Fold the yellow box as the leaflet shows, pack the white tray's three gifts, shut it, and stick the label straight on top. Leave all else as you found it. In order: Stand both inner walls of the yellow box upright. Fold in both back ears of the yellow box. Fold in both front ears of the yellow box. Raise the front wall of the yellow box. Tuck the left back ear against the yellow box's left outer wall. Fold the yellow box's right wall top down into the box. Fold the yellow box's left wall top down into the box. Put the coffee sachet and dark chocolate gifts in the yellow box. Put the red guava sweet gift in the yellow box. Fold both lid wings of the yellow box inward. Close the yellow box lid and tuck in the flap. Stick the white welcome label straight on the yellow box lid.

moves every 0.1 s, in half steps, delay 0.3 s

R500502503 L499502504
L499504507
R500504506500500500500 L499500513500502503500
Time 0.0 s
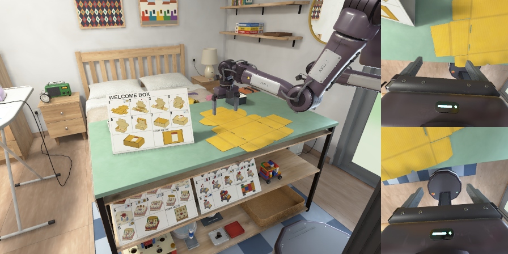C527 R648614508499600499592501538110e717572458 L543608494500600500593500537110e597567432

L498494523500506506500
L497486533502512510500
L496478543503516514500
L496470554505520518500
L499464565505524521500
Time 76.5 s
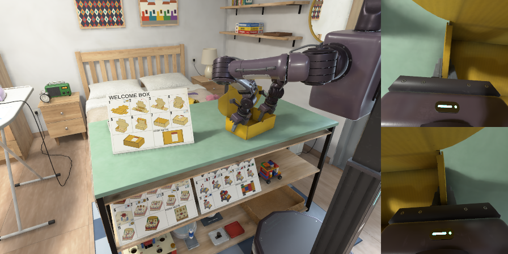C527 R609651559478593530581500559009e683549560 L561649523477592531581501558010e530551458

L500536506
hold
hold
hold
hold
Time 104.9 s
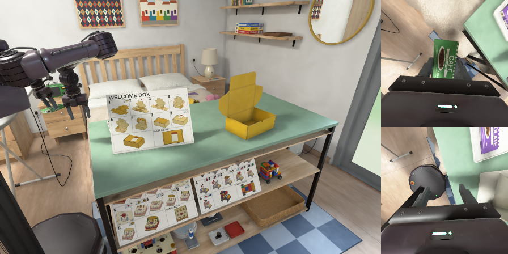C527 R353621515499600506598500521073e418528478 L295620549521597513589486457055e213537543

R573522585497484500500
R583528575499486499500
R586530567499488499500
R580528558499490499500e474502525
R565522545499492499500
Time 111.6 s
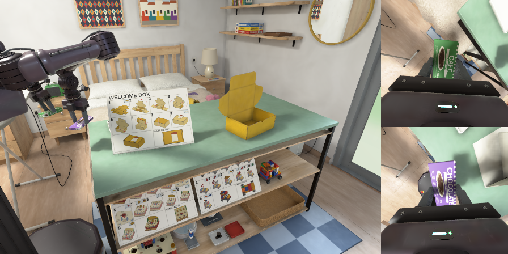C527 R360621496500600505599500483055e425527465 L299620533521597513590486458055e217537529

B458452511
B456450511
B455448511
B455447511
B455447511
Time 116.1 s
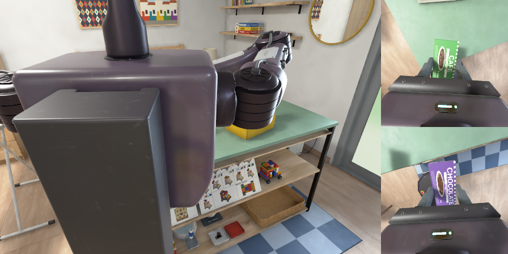C527 R497621424498600505596500527055e563528423 L426619432513597521599486501055e351538389

B522429528
B522430528
B522430527
B522431527
B522432527
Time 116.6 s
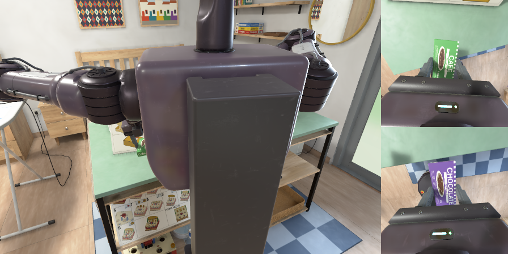C527 R526621439498600505593500537055e592528445 L455619440511597522598486512055e385538389

B521433526
B521434526
B520435525
B519437524
B519439524
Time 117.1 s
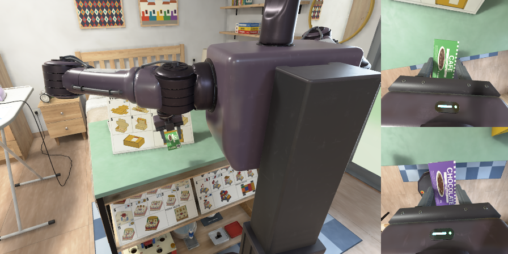C527 R553621458497600505589501546055e618528470 L482620450509597523597486522055e418538393

B519441523
B517444522
B516447521
B516449520
B515452519
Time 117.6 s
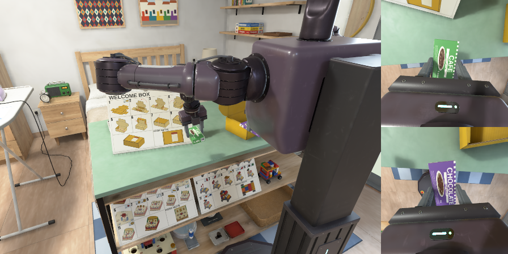C527 R576621476497600504584501554055e640528495 L506619462506597524594486531055e448538399

B514455518
B513458516
B512462515
B510466514
B509469512
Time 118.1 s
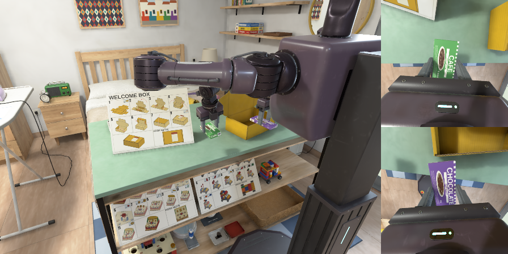C527 R592621491496600504580501561055e655528516 L523619473505597524592486538055e471538405

B508472510
B507476509
B506480508
B505484507
B504488505
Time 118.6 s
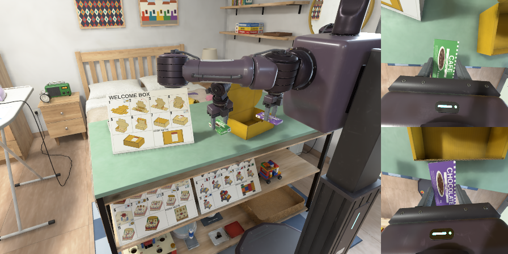C527 R602621502496600504577501564055e664528530 L534619480503597524590486542055e486538411

B502492503
B501496501
hold
hold
hold
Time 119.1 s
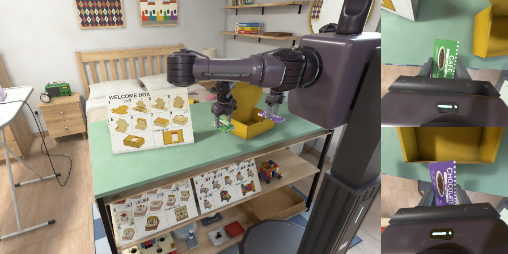C527 R606621507496600504575501566055e668528537 L539620484503597524589486544055e492538414

hold
hold
R485506533499502499500
R468510560499504499500
R456512576497506497500
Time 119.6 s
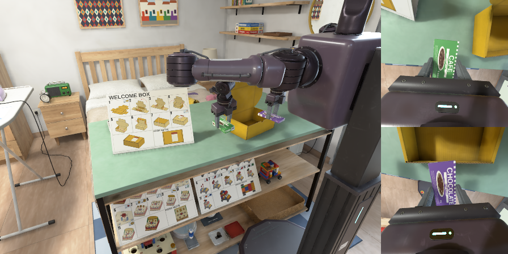C527 R606621507496600504575500566055e668528537 L538620483503597525589486544055e492538414

R449514587497508497500e477494498
R446514589497508497500e470492497
R448516585497508497500e470496497
R460540569499506499500e470510497
R473568549499504499500
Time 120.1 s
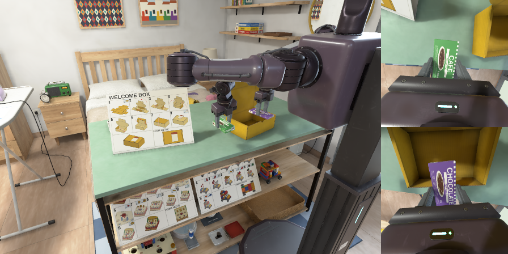C527 R596624525498600502579500562055e663529537 L538620484503597524589486544055e492538414

R487588526
R496594510
R500582503
R500564503e507518501
R500544503e506504503
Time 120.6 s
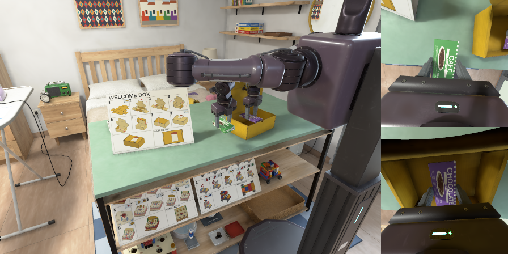C527 R588639538500600500581500559055e651537536 L538620483503597524589486544055e492538414

R500528503
R500518503
R499512504500500500510
R499508504500500500507
R499506504
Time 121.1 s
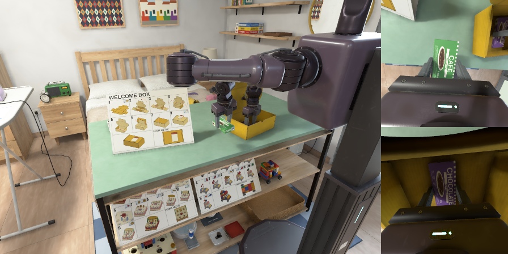C527 R588651537500600500581500559055e648545535 L538620483503597525589486544055e492538414

hold
R499500504
R499474504
R499442504 L503504508
R502416504 L518506531499506504500
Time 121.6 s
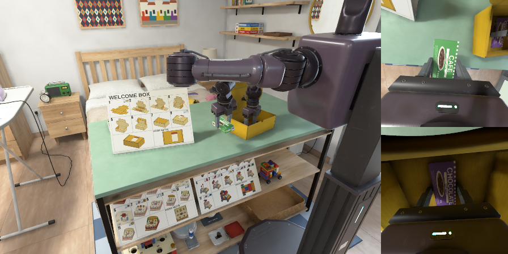C527 R588652538500600500581500559062e648546535 L538620483503597525589486544055e492538414

R507404501e547428508 L534508557496514510500
R535418495499504504500e581434510 L546510579495518514500
R567442484502508510500e618452509 L554512589495518514500
R588462473503512514500e642470501 L564510590495514511500
R598476469502512516500e654484488 L568510586496508510500
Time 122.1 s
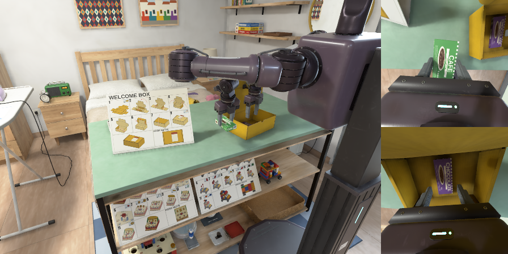C527 R589631537499600501581500558062e653535536 L543620491500597523592491538055e493537425

R601482466502512516500e656490471 L569510581500500506500
R598484466500512514500 L570512580501494501500
R585484468502510513500 L569512576500492500500
R574486474503508511500 L564510569500492500500e566496564
R559492481500508508500 L551508556501492499500e552494546
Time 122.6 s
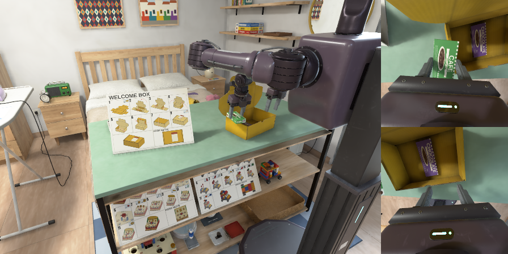C527 R616621529485599505586510549062e688529535 L562623515493598520595500531055e508536459

R542496485500506506500 L537508543e538494530
R518500492 L516508524e519494515
R501502499
L496502504
L497502503
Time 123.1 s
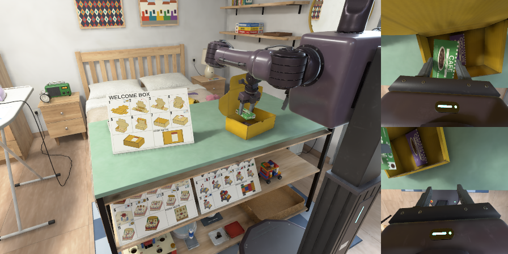C527 R633618522476597508588518543062e716532521 L577625529492598520593500537055e525538475

hold
hold
hold
hold
hold
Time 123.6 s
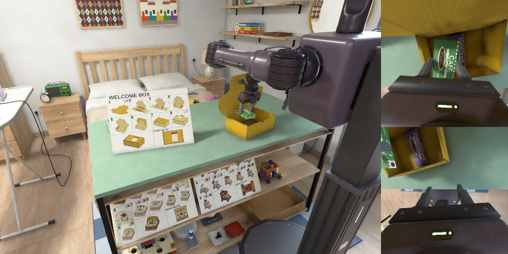C527 R633618522477597508588517543062e717533521 L576624529492598520593500537055e525538476

L497534503499488499500
R496504502 L496564502499476499500
L496582502499474501500e504566498
L494586500500478500500e504588490
L491576497500484500500e497564486
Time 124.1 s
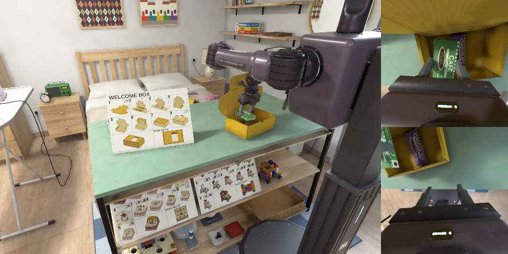C527 R633618522477597508588517543062e717532521 L576629529491598519591500542055e526540476

L489558498500492500500
L494542497
L497528500
L500518503
L499512501500500500510
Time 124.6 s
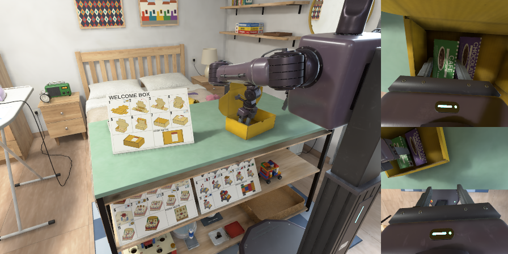C527 R633618522477597508588517543062e717533521 L574647528488598517583500555055e528557475

L497508503500500500507
hold
hold
hold
hold
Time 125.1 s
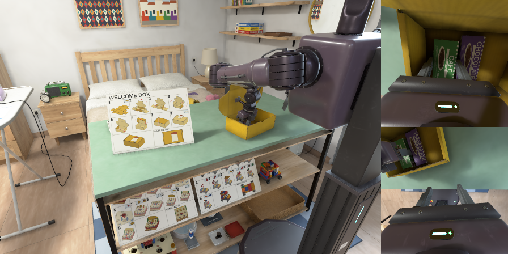C527 R633618522477597508588517543062e717533521 L575650528488598518583500555055e529559475

L500500503
L502472504500504500500
L503440506500510500500
L504416507499520499500e476434499
L500404503499528499500e476402499
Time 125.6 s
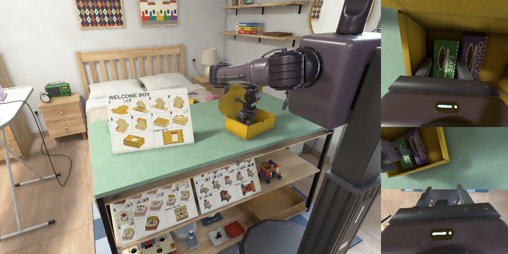C527 R633618522477597508588517543062e717533521 L575649528488598517584500555062e529559475

L472422474499526501500e453402477
L443452441499520501500e429432444
L428474424499512499500e420448425
L421486420499508499508e422454413
L415494423499504499500e426468400
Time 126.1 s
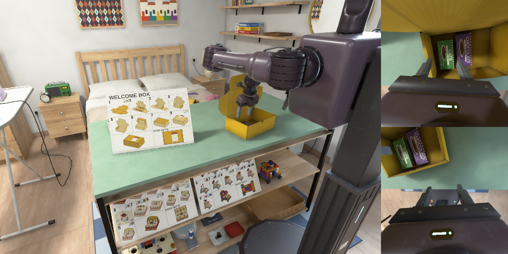C527 R633618522477597508588518543062e717533521 L572627524491598520593501537062e522542474

L412496433e431480389
L403498445499494499500
L398500454499490499500
L395502457497488500500
L395502457499488501500
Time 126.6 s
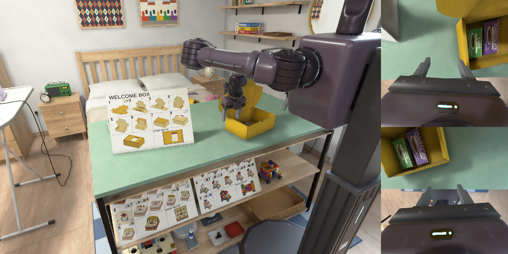C527 R633618522477597508588517543062e717533521 L549622504493598520595500533070e502534450

L394502458500486500500e482500379
L393504460500486500500e490498379
L391506464499484501500
L390508465499480501500
L390508468500480500500
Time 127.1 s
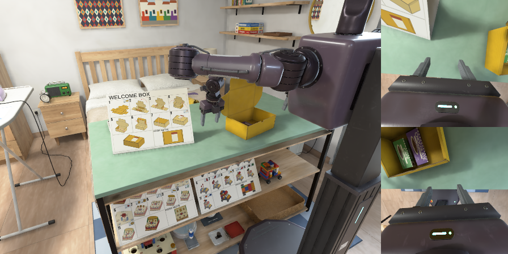C527 R633618522477597508588517543062e717533521 L520621491491598519590500544070e493535422

L389508467500480500500
L389510467499480501500
L389510467499480501500
L389508467500482500500
L389508467500482500500
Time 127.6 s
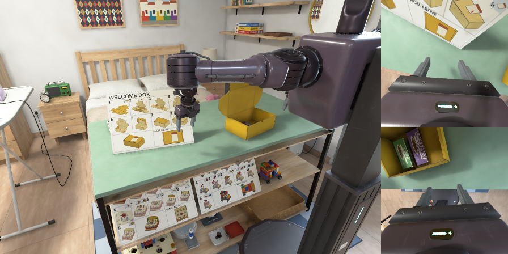C527 R633618522477597508588517543062e717533521 L489623481488598517581500559070e493537404

L389508467499480501500
L390508465499480501500
L399508468500482500500
Re521502481 L410508473500484500500e505494474
L427506481499488501500
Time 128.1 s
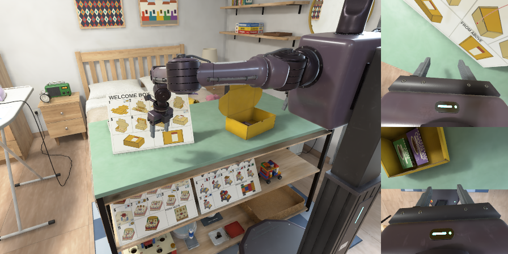C527 R632618522477597508588517543062e717533521 L459624471485598514569500573070e494539400

L449504487499492501500
L471504492
L489502500500498500500
hold
hold
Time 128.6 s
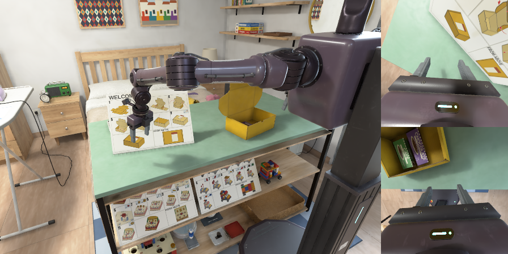C527 R632618522477597508588517543062e717533521 L440625464483598513560500580070e493538405

hold
B499502499
B498505498
L496504502 B497508496
B495512494
B493516492
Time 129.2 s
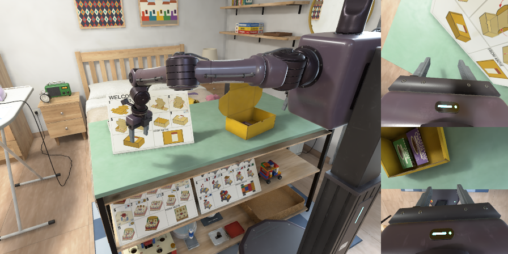C527 R632618522477597508589517543062e717533520 L440625464483598513560500580070e493538405

B492519491
B491522489
B490525488
B489529486
B487532484
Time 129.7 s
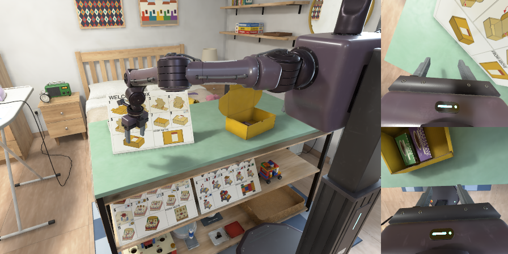C527 R629618514477597509590517541062e714533512 L435625462484598513562500578070e487538403

B486535483
B485537482
B484540480
B483543479
B482546478
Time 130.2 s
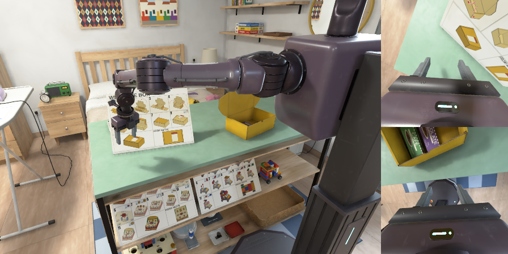C527 R622618501478597510592517535062e707533494 L425625460484598514567500575070e474538398

B481549476
B480551475
B479553474
B479555473
B478557472
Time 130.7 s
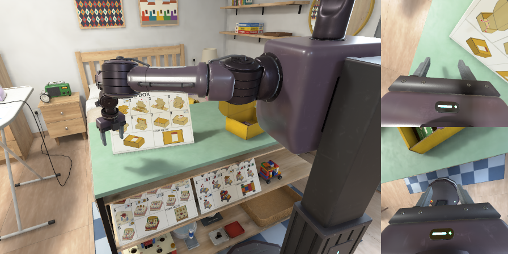C527 R610618481479597512595517527062e694533468 L410625458486598515573500569070e454538391

B477559471
B477560471
B476562470
B476563469
B475564469
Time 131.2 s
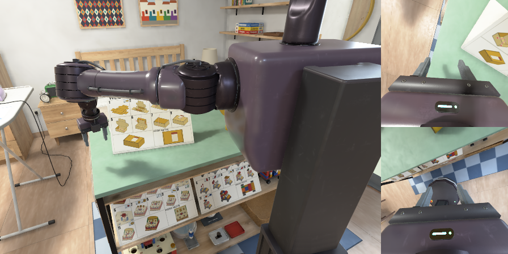C527 R593618458480597515597517517062e675533437 L391625457487598517580500560070e429538386

B475565469
B475566468
B475566467
B475567468
B475567469
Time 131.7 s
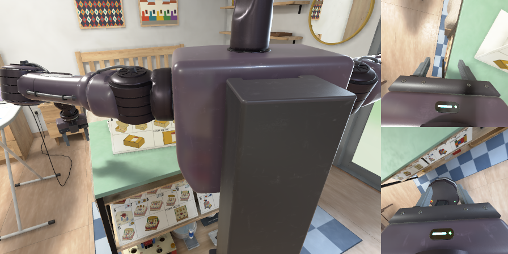C527 R570618435482597517598517505062e650533404 L370625457490598518586500550070e399538383

B475567469
B475567468
B475567468
B476566469
B476565469
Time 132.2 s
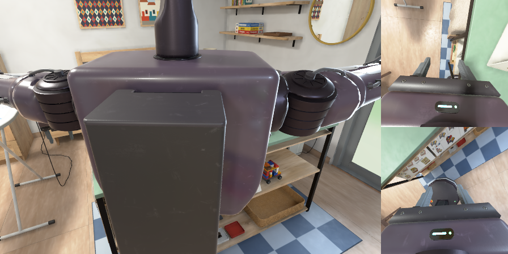C527 R546618414484597519598518493062e620532373 L350625462491598519592500539070e368538383

B476564469
B476563470
B476562471
B477560471
L502506507 B478558472
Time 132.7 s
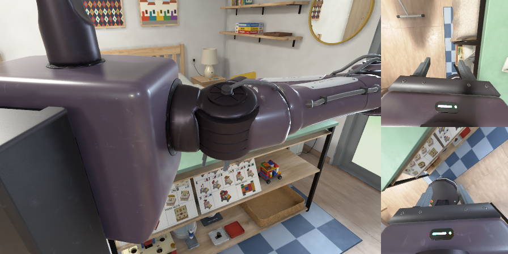C527 R517618396487597521597517481062e586532348 L328625467494598520596500528070e337538387

B478556473
B479554473
B480552473
B480549474
B480547476
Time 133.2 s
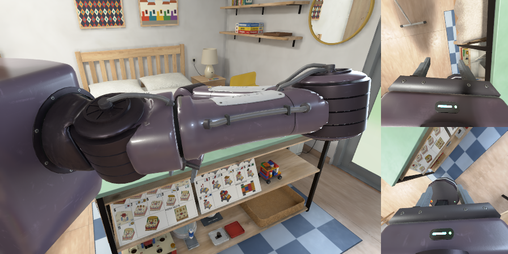C527 R489618384489597522594517470062e553533327 L310625475497598521599500517070e311538395

B482545477
B483542478
B484538480
B485536482
B486533484
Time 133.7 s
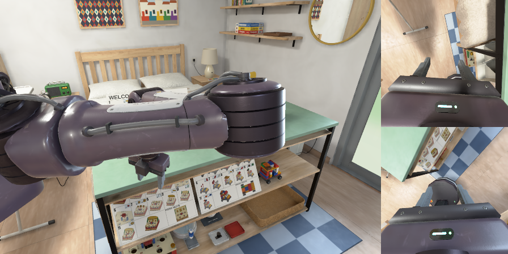C527 R465618379492597522591516462062e524533310 L295628486499598520600499508070e288538402

R503504508 B488530486
B489527487
B491525488
B492522489
B493518491
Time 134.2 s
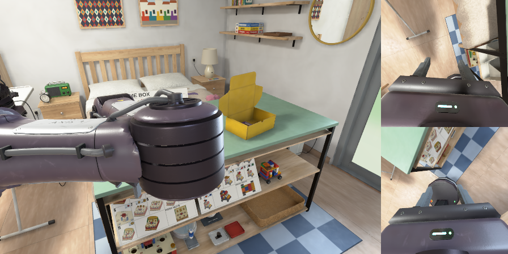C527 R451618371493597524588517456062e502534298 L287625489500598521600500502070e271538408

B494514493
B495510495
B497507497
B498504498
B500503498
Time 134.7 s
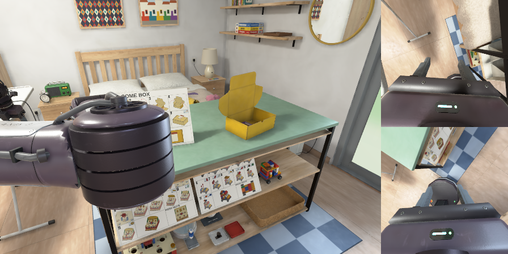C527 R441618369494597524587517453062e489534294 L282625493501598521600500498070e263538413

B500506493
B501512486
B502519478
B503526471
B503532464
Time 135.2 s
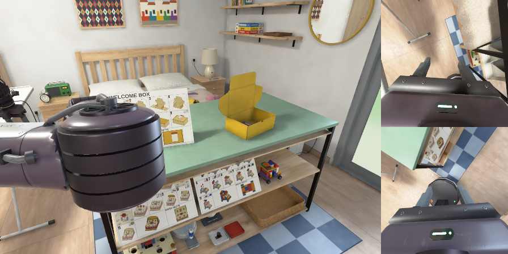C527 R440618369494597524586517451062e486534293 L283625496501598521600500496070e261538415

B505536458
B507540453
B508545447
B507550442
B507554438
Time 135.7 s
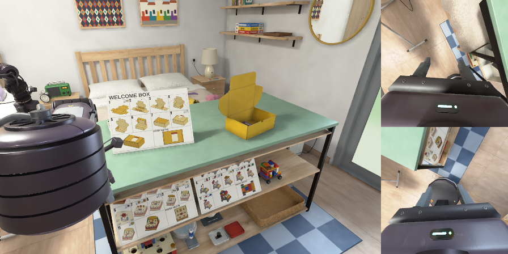C527 R433619368497597524578518440062e470534287 L295625514503598520598500483070e261538434

B507557436
B507559433
B508559431
B509560430
B509560431
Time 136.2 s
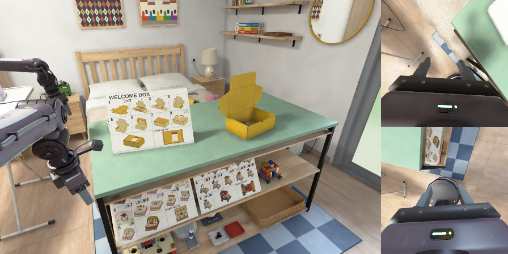C527 R419618368503597524563517424062e440533283 L318626543508598519592500461070e266538470

B509559432
B508557434
B508555437
B507552440
B507549444
